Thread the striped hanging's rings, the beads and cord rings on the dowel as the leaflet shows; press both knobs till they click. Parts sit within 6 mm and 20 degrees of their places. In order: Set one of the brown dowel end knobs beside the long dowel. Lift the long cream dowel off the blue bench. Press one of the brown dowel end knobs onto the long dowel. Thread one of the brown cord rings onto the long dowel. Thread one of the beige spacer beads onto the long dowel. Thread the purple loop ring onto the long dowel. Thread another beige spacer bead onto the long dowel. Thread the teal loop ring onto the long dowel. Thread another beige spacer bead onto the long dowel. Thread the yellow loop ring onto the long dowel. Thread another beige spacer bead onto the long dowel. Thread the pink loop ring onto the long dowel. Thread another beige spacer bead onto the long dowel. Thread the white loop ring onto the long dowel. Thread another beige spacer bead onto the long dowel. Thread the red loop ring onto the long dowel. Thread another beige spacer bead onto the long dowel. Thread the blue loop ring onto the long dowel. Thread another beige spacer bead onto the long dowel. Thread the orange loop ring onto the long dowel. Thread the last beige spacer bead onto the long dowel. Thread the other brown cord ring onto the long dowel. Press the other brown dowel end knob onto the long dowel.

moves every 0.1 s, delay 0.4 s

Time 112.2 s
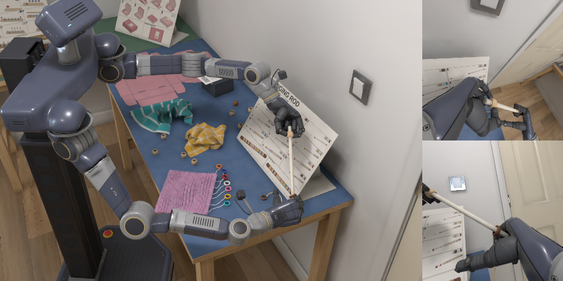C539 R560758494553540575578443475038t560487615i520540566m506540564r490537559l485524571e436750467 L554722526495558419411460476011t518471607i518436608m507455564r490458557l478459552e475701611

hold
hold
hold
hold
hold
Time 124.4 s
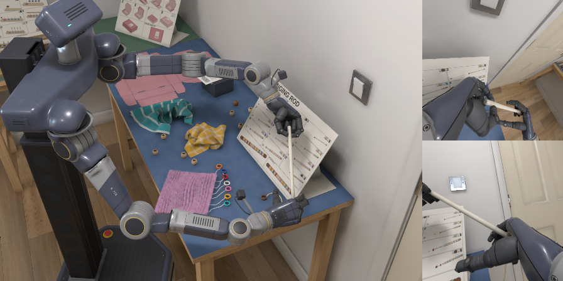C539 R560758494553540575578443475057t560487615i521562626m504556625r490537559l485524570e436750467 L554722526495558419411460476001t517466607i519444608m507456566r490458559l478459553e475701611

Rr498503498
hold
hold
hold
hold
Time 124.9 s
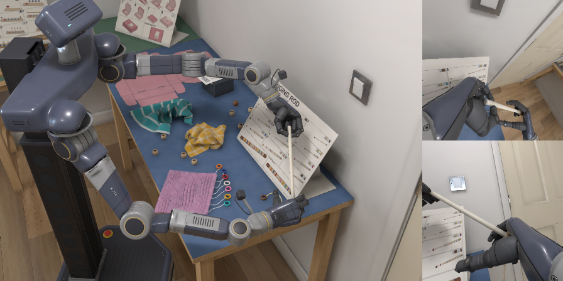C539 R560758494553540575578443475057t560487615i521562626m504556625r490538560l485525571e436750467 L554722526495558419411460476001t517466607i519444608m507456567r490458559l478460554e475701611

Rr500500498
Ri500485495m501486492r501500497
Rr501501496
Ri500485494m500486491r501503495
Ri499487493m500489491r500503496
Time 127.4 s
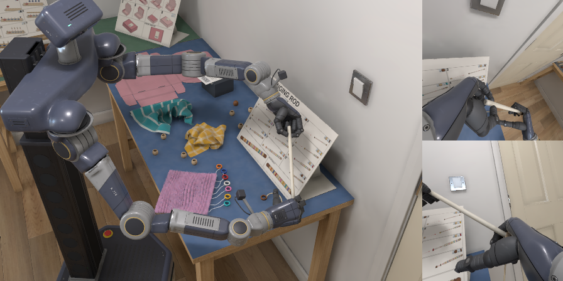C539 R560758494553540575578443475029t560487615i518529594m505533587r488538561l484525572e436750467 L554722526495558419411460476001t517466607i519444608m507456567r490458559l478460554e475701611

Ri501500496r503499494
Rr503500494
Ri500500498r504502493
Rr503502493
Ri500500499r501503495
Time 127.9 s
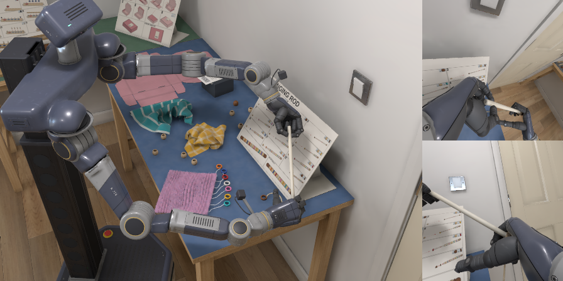C539 R560758494553540575578443475029t560487615i519530590m505533587r490537560l485524570e436750467 L554722526495558419411460476001t517466607i519444608m507456567r490458559l478460554e475701611

Rr497504499
Rr495505503
Rl502501499
Rr496506503l502500498
Ri500501499r497506502 Lt501498499
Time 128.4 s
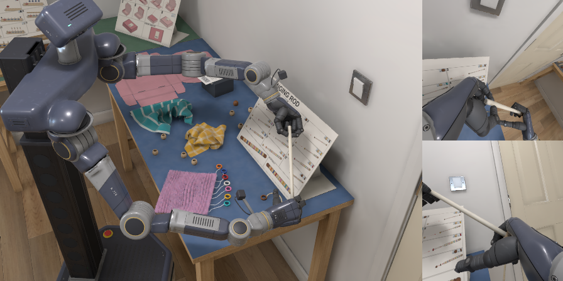C539 R560758494553540575578443475029t560487615i519529588m505533587r493536555l486524569e436750467 L554722526495558419411460476001t517466607i519444608m507456567r490458559l478460554e475701611

Ri501501498r498505501
Rr500503498
Rr503502494
hold
Rr501499497
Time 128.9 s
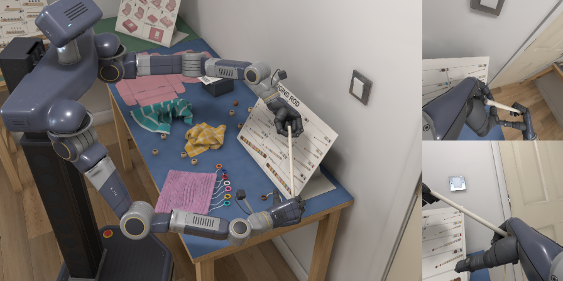C539 R560758494553540575578443475030t560487615i519530587m505533587r488539562l485524570e436750467 L554722526495558419411460476001t517466607i519445608m507456567r490458559l478460554e475701611

Ri500500499r500499497
Ri501501498r499499497
Rr498501497
Rr498502497
Rr498504498 Li500502499
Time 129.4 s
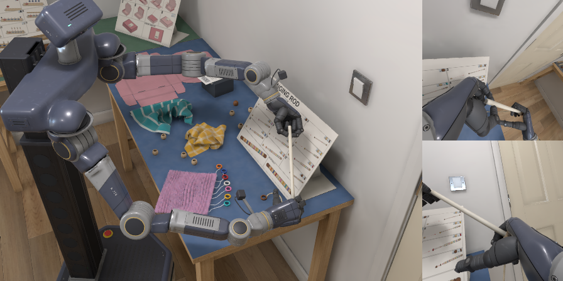C539 R560758494553540575578443475030t560487615i520531586m505533587r491537559l486524568e436750467 L554722526495558419411460476001t518466607i519445608m507456567r490458559l478460554e475701611

hold
hold
hold
L494502503498499499500
L491504504497498498500
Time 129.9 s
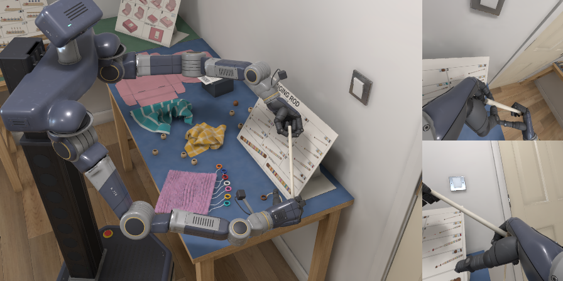C539 R560758494553540575578443475030t560487615i521532584m505533587r489537558l485524569e436750467 L554722526495558419411460476001t518466607i519445608m507456567r490458559l478460554e475701611

L492504504498498498500
Rr502501500 L494502503498498499500
Rr502502501 L496501501
Rr503504501
Rr501505500 Lt501497498
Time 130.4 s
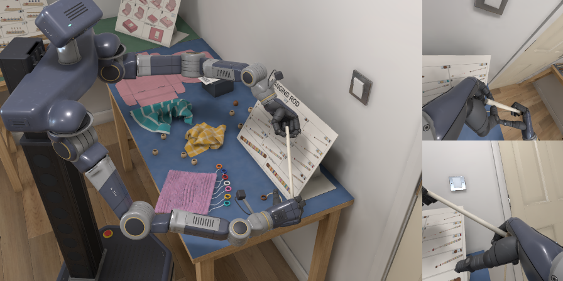C539 R560758494553540575578443475030t560487615i521532584m505533587r489537558l485524569e436750467 L552723527498556417411461475001t518466607i519445608m507456567r490458559l478460554e473704616

Rr500504499
Rr497503498 L498499501
hold
hold
Ri498500494r498499497
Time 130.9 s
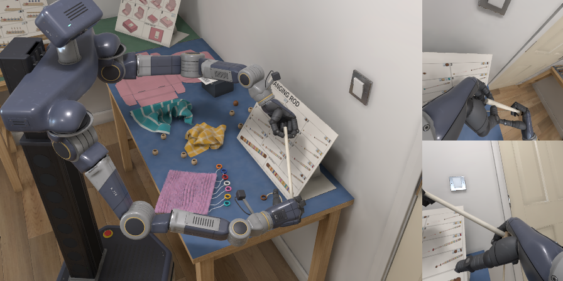C539 R560758494553540575578443475030t560487615i521532584m505533587r493539560l486524569e436750467 L552723527499555417411461475001t518466606i519445608m507456567r490458559l478460554e473704617

Rr497499496
Ri499500494r497500495
Ri500501496r497502495
Ri500502496r499503496
Ri500502496r501504497
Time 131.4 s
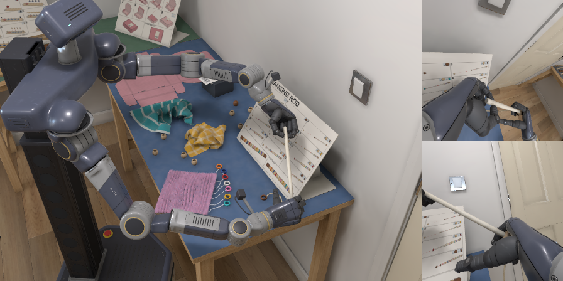C539 R560758494553540575578443475030t560487615i519532580m505533587r490536559l485524569e436750467 L551723527499555417411461475001t518466606i519444608m507456567r490458559l478460554e473704617

Ri500502496r502505499
hold
hold
hold
Lt500498499
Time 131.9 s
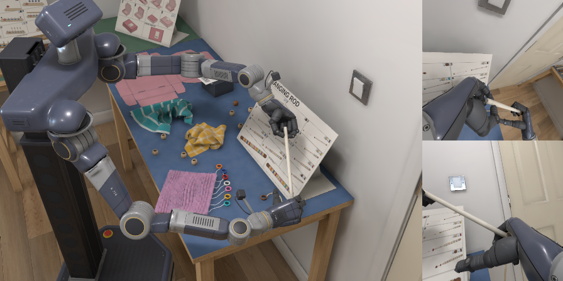C539 R560758494553540575578443475032t560487615i519534573m505533587r490537558l485523568e436750467 L551723527499555417411461475001t518466606i519444608m507456567r490458559l478460554e473704617

Lt500499500i500501500
Lt500501500i500499500
Ri500502497r499500500 Lt500502500i500498500
Rr498500500 Lt500507502i499491500m500500502r500500502l500500502
Ri501503497 Lt499511500i498485500r500502503
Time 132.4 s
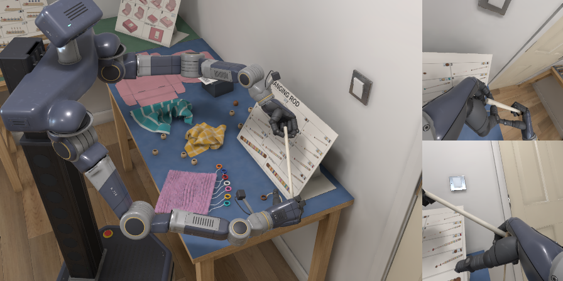C539 R560759494553540575578443476032t560487615i519535572m505533587r491537559l485524569e436750467 L551723527499555417411461475001t518466606i519444608m507456567r490458559l478460554e473704617

Ri501503497r498502499 Lm500500505r500501504l500500503
Ri501503497r498503498 Lm499500505r500502503
Ri500503497r499504498 Lt499502500r500501503
Ri500503497r500504498 Lm500500502r500500502l501500501
Lm500500501r500500502
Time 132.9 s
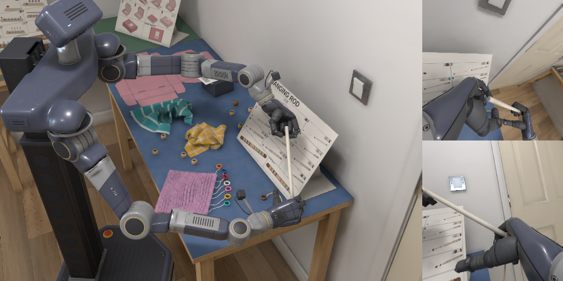C539 R560758494553540575578443475034t560487615i520538568m505533587r490536559l485524569e436750467 L551723527499555417411461475017t518476607i517431608m507456569r490459562l478460556e473704617

L499498503
Rr500500499 L499495506l500501501e500496503
Rr501500499 L498492511e499493508
Ri500501499r501501498 L496490515501501499500e498495510
L491495515504503498500l501500501
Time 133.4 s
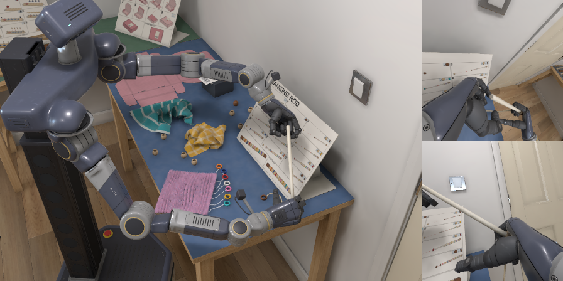C539 R560758494553540575578443475036t560487615i520542564m505533587r490538559l485524569e436750467 L551723527499555417411461475020t517477607i517429608m506456574r490460566l479460558e473704617

R498499500r499503497 L484504510507504497500
R493501497499500501500i501500499e497499493 L477515503510506496500
R487504493497499503500r497504498e491501488 L470524497513509496500
R480507488496498504500e485503485 L467528494515510495500
R473509484495498506500i499500501r500501500 L467529494515509494500
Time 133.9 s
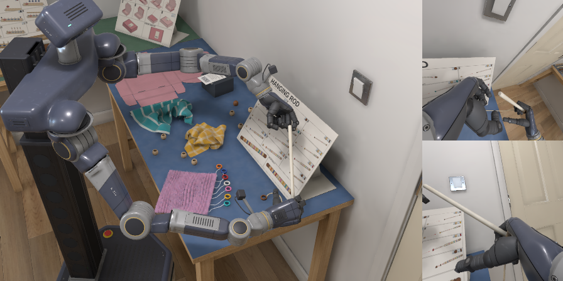C539 R560758494553540575578443475036t560487615i521542563m505533587r491537559l485524569e436750467 L548721533498560420409465476020t517478607i517429608m506456574r490460566l479461559e471702623

R468511482494498507500r501501500 L467529494515509494500
R467511481493497507500i498500502r502501500 L466529494515510495500e501498498
R467512481493497508500i498500502r501502499 L465530493515510495500e502498495
R468512481493497508500r500503498 L466530493515510494500e503499492
R468512481493497508500i500500499r498503498 L466530493515510495500e504499489
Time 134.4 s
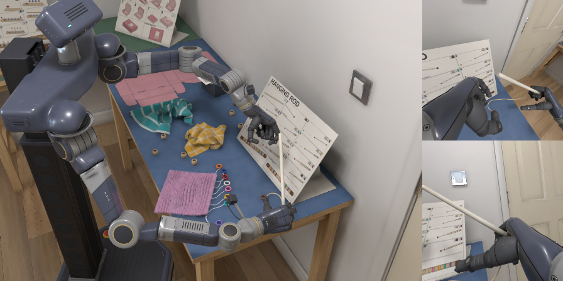C539 R548763487547550573584448482036t560487615i521542564m505533587r490537559l485524569e426752458 L531737531493579440403479484020t517478607i517429608m506456574r490460566l479461559e470704626

R468511481493497508500i502500497r497503498 L467530494515509495500e505499485
R468511481493497507500 L468529494515509494500e505500484
R468512482494497507500 L469527494515510494500e506498479
R467512482494497508500i500500501r500500499 L473523495516510495500e506496478
R467512481493497508500r501501499 L478519496515509495500
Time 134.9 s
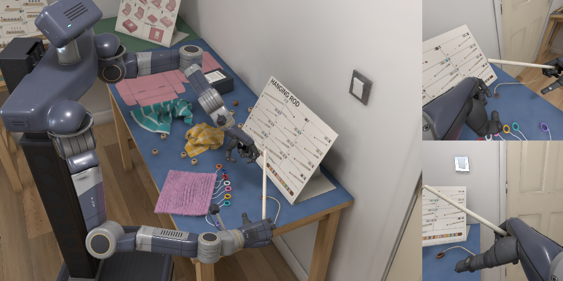C539 R531771475535565567591459492036t560487615i520542564m505533587r490537559l485524569e412753450 L513755528492594466400491498020t517478607i517429608m506456574r490460566l479461559e472703622

R468511481493497508500i499501502 L484514497513508495500
R468512482493497508500r501503498e483494491 L488510498510507496500
R468511482493497507500i500501500r500504498 L493505499506504498500
R468512482493497507500i500501499 L496501500
R468512483493497508500i501500497r498503498 L498500501501500500500
